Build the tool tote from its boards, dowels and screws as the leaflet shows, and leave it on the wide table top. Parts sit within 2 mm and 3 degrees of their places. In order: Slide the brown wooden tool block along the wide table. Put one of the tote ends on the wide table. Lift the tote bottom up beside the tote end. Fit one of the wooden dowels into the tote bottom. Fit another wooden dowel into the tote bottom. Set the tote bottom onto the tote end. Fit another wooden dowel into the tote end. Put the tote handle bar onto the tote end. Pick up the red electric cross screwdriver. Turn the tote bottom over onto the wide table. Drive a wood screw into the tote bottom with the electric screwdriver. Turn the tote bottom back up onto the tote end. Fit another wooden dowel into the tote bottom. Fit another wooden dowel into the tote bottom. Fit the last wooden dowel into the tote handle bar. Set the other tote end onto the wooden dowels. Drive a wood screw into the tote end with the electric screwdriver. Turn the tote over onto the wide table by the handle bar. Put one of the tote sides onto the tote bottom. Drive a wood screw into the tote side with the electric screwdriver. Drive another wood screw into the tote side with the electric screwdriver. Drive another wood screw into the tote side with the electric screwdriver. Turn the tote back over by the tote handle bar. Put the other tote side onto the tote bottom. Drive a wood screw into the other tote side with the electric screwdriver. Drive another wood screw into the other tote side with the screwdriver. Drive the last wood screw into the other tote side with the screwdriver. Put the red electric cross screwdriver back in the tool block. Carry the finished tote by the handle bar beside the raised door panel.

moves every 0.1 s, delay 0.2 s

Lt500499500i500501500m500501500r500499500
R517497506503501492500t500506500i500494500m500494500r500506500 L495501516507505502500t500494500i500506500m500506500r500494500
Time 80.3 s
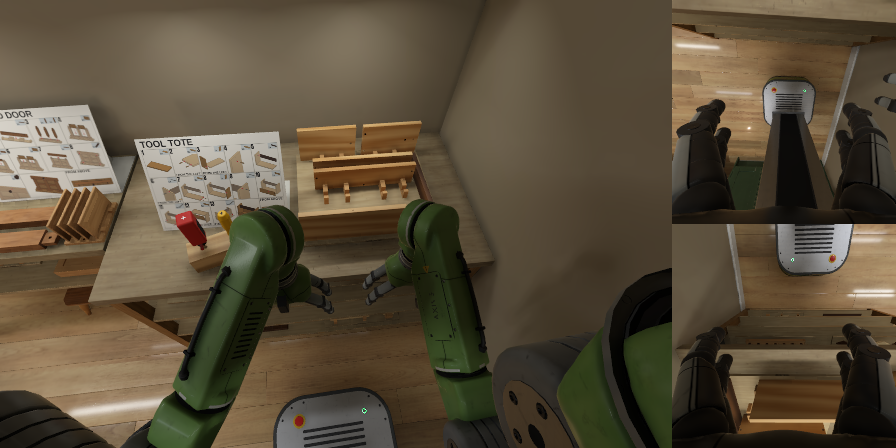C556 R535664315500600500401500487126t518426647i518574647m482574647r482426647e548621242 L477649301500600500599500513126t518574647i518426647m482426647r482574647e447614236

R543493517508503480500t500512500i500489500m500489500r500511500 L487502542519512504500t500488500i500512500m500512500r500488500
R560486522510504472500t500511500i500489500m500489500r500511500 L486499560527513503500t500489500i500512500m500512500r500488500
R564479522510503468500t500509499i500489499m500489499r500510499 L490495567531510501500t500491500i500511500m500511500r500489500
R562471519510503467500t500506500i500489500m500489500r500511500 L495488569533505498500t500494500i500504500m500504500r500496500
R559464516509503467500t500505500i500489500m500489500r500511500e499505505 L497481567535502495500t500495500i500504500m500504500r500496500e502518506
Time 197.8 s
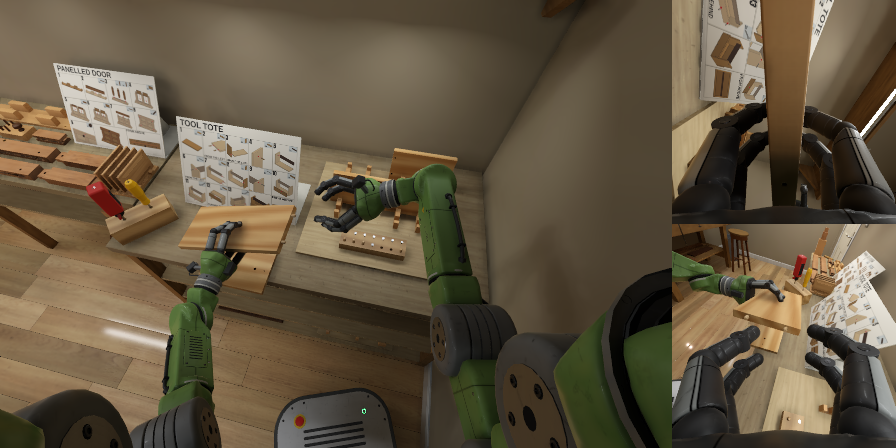C556 R491651359410543511502479598052t518466647i518534646m482534647r482466646e547615275 L431674362522500597476403505009t518512646i518487646m482488646r482513646e445629244

R485553485495506501500 L482498499507500529500
R485554485495506500500 L482499499506500529500
R485554486494507500500 L481498500506500528500
R485552487494507501500 L481497500507499528500
R481549488494507501500 L482497499507499529500
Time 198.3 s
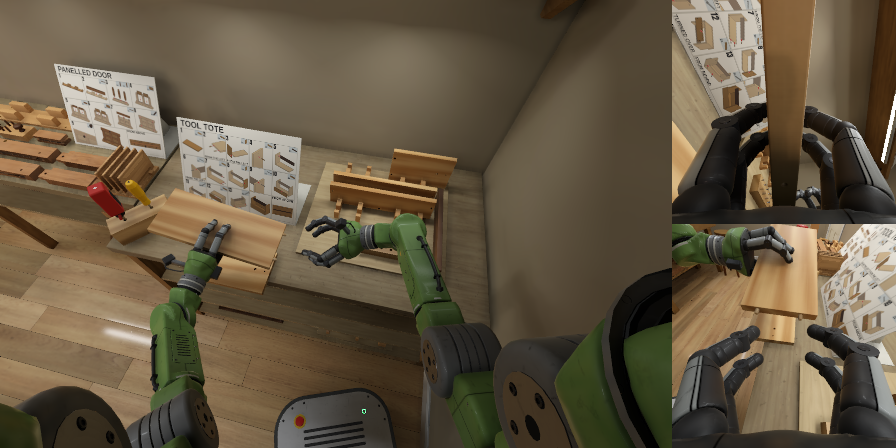C556 R483680352411543516513490599052t518466647i518534646m482534647r482466646e545623271 L421674362523500597529405493009t518512646i518487646m482488646r482513646e442632247

R476543491495506501500 L482498499506500529500
R466528498497504500500 L482497500506500529500
R457514505 L481498500507500528500
R449503510 L481498499507500529500
R445499511 L482498499506500528500
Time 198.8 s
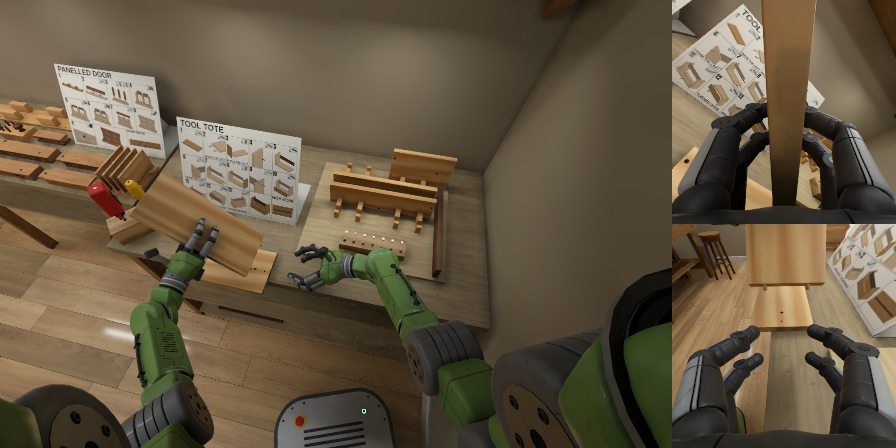C556 R470704347412544520523500597052t518466647i518534646m482534647r482466646e540631274 L411673362522500597573434483009t518512646i518487646m482488646r482513646e439634250

R448497511 L483497499506499526500
R453497510 L485498500505499524500e490499507
R460497508 L489500499504500519500
R465497507 L493501499503500514500
R471497506 L495502499502500510500
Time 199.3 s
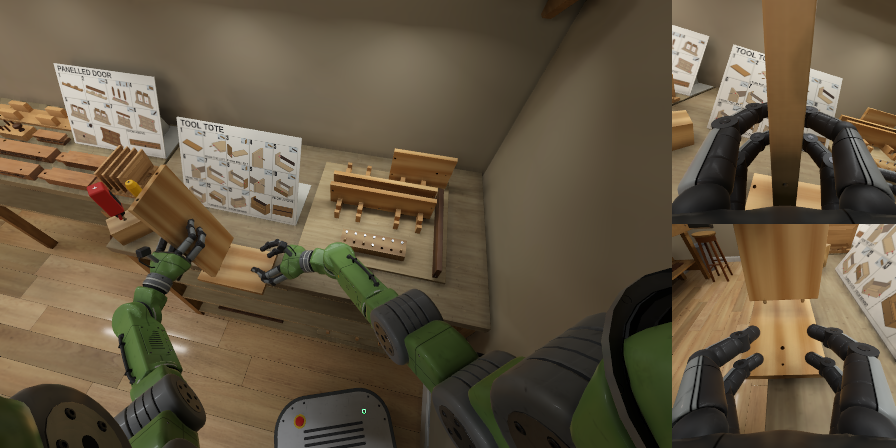C556 R444705353413544521523500597052t518466647i518534646m482534647r482466646e528630286 L401673362522500598595479479009t518512646i518487646m482488646r482513646e434635252

R476497506 L496502499502500508500
R483498504 L498502499501500505500
R488498502 L499500499501500503500
L501499499501500502500
R499497499
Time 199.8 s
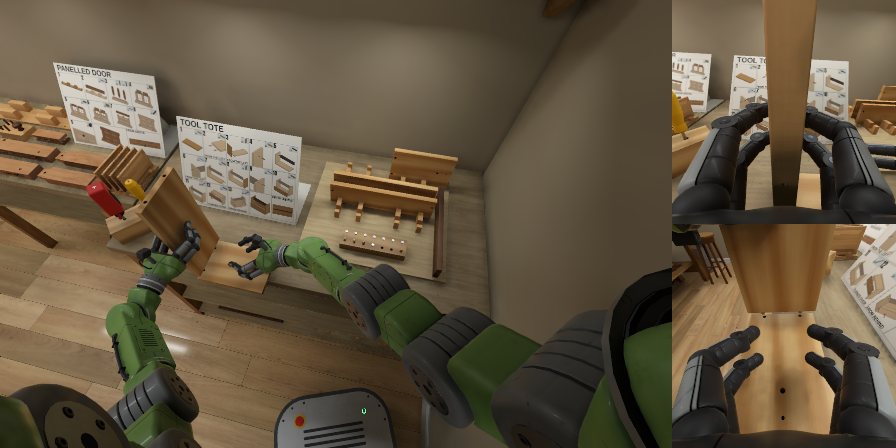C556 R429705356413544521523500597052t518466647i518534646m482534647r482466646e517626295 L398675362522500598597498478009t518512646i518487646m482488646r482513646e432635254

R502498498
hold
hold
hold
hold
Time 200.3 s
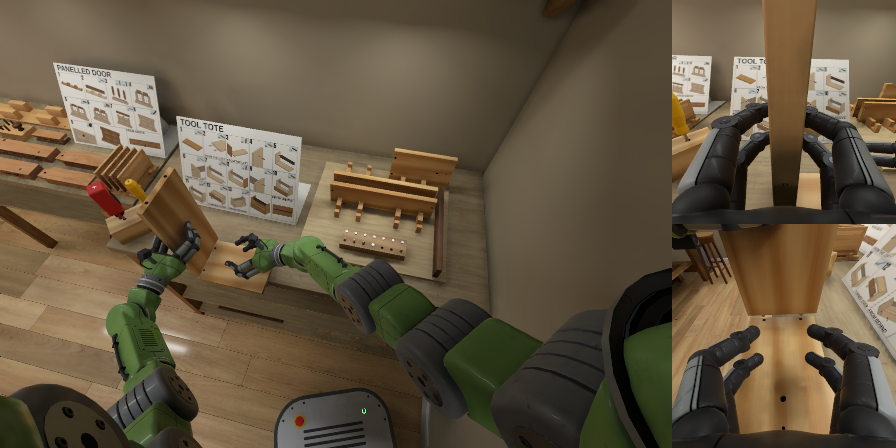C556 R427704357413544521523500597052t518466647i518534646m482534647r482466646e515626296 L398675362522500598598500478009t518512646i518487646m482488646r482513646e431635255

hold
L502498499
R502498498 L503498499
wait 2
R501497499
hold
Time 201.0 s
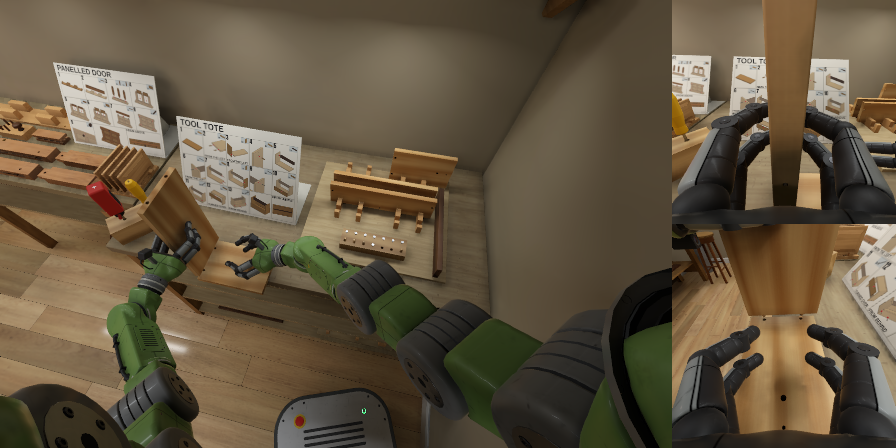C556 R427705357413544521523500597052t518466647i518534646m482534647r482466646e515626296 L398675363522500598598500478009t518512646i518487646m482488646r482513646e432635254

L501500499500501500500
L500504499500502500500
L499506500
L500505500
L501504499
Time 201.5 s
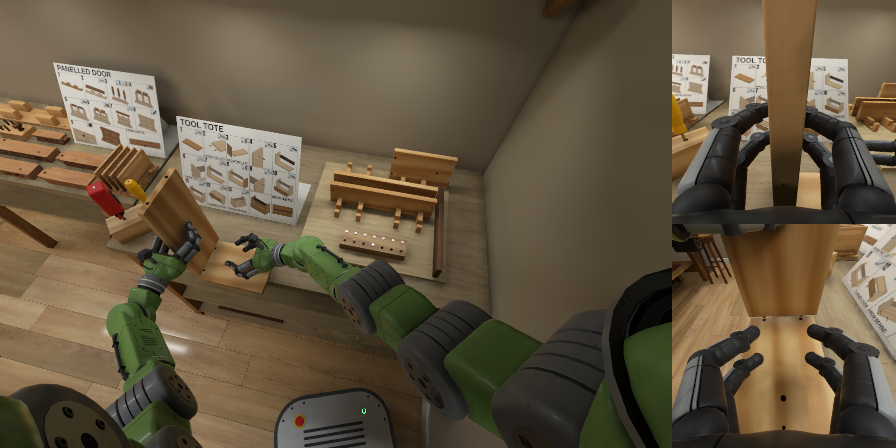C556 R427704357413544521523500597052t518466647i518534646m482534647r482466646e515626296 L398676363524500597597500476009t518512646i518487646m482488646r482513646e430635255

L502504498
L503505499
hold
L502505499
hold
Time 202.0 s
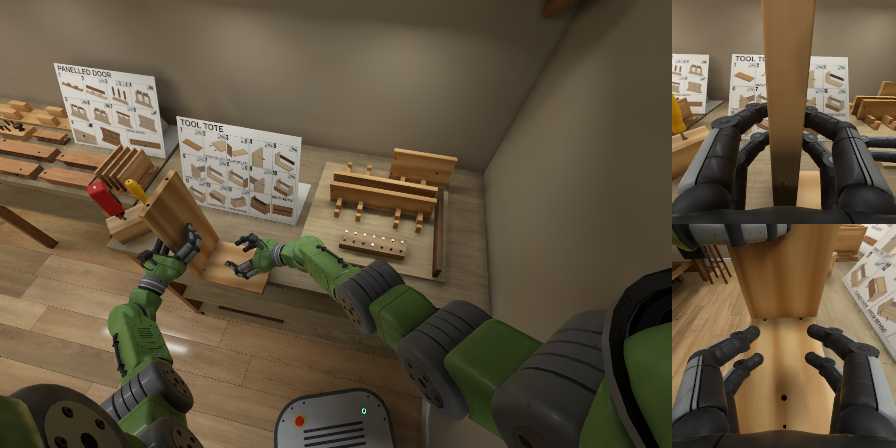C556 R427704357413544521523500597052t518466647i518534646m482534647r482466646e515626296 L397678363524499597597500476009t519512646i518487646m482488646r482513646e428635258

hold
hold
L503510499
L503515499
L503521499t500465476i500547463m500546463r500453464
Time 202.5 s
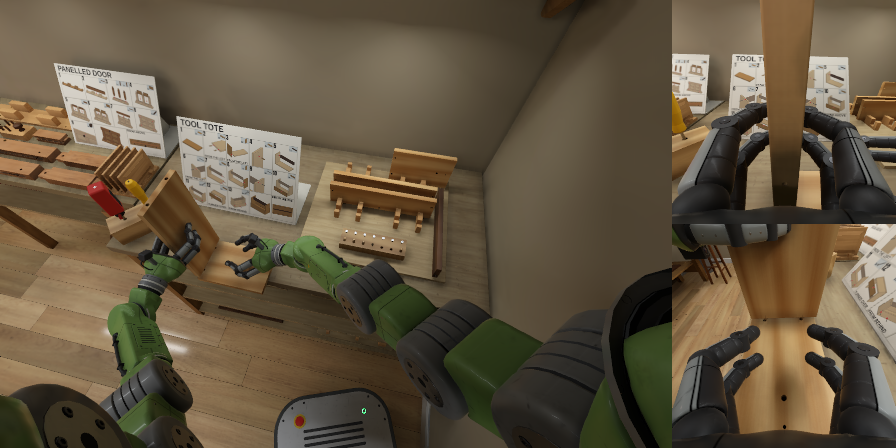C556 R427704357413544521523500597052t518466647i518534646m482534647r482466646e515626297 L397678364524499597597500476009t519512646i518487646m482488646r482513646e428635258

L504525498497501499500
L505525498
L506525498
hold
hold
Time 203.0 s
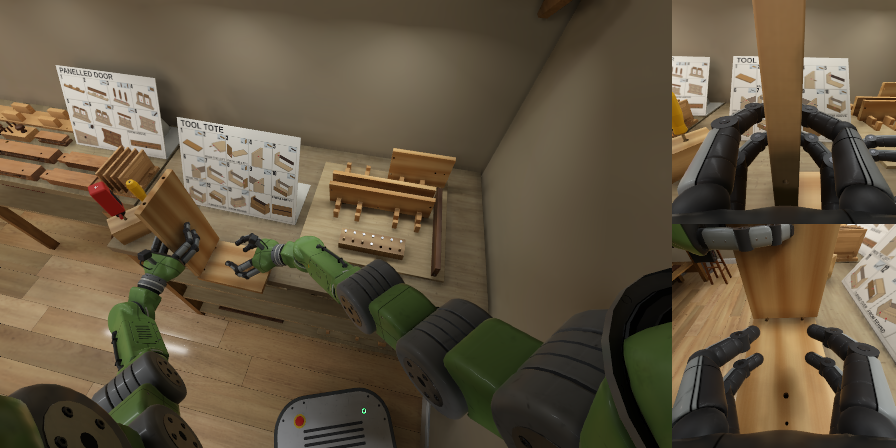C556 R426704358413544521523500597052t518466647i518534646m482534647r482466646e513626299 L395678366524497597597501476009t520511646i518487646m482489645r482513646e424635263

hold
hold
L507520497
L507515497
L506510498
L505505498
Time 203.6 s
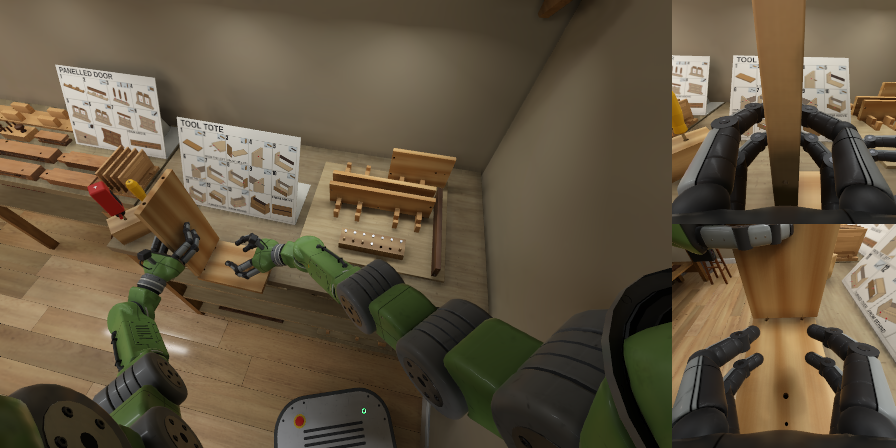C556 R426704358413544521523500597052t518466647i518534646m482534647r482466646e514626298 L395678365524498597597500476009t520511646i518487646m482489645r482513646e424635262

L505500498498500500500
L505496498
L504495498
hold
hold
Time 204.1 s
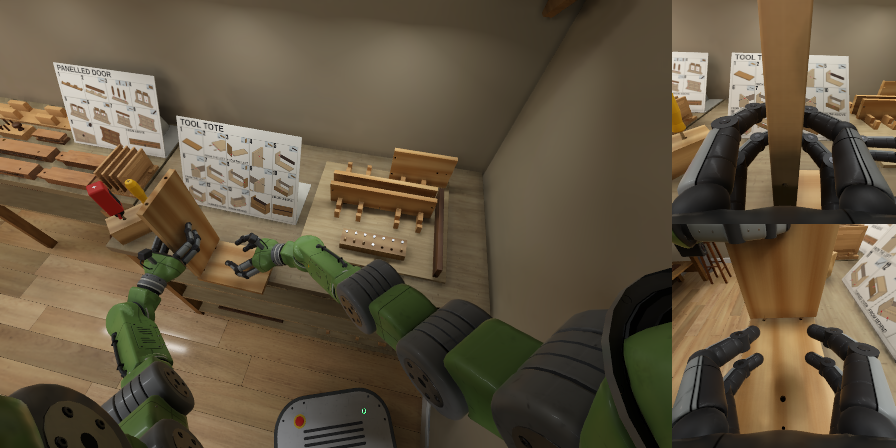C556 R427704357413544521523500597052t518466647i518534646m482534647r482466646e515625296 L398677363524501597597500476009t519512646i518487646m482488646r482513646e430635256

hold
hold
hold
hold
hold
L501501499
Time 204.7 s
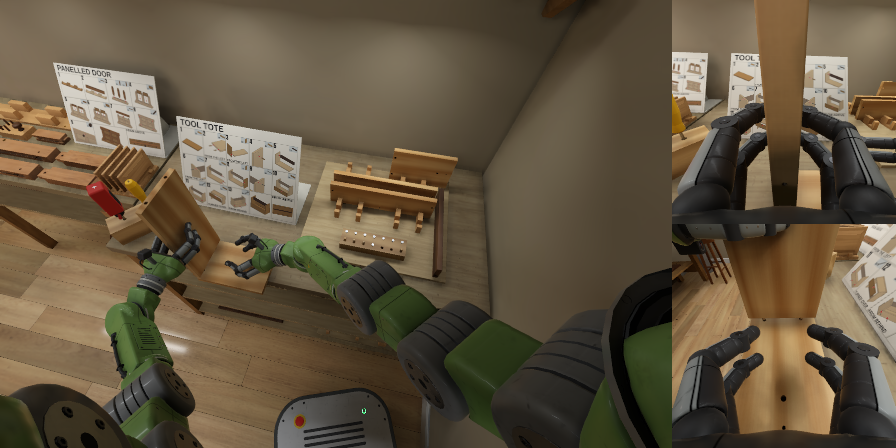C556 R427704357413544521523500597052t518466647i518534646m482534647r482466646e515626296 L398677363524500597597499476009t519512646i518487646m482488646r482513646e430635256

L501503499501499500500
L501503499
L502503499
hold
hold
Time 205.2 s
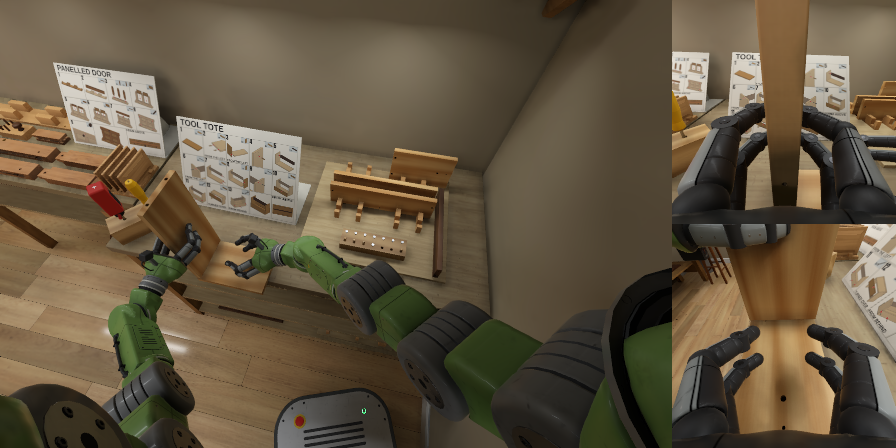C556 R427704357413544521523500597052t518466647i518534646m482534647r482466646e515626296 L398678363523500597597500477009t519512646i518487646m482488646r482513646e429636257

hold
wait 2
L501498500
L501496500
hold
L501496500500500499500
